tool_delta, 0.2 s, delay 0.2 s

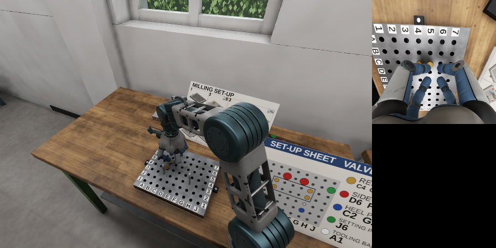R -54 624 455, 1 100 2, 91 -1 41, 28, tips 0 -24 157, 23 0 158, 0 23 157, -23 0 157. Base. Head 24 43. Camera 1553, 0 68 73, 100 0 0

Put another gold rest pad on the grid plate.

R479581472501499481502t500499500i501500500m500501500r499500500 B500500500 E500500
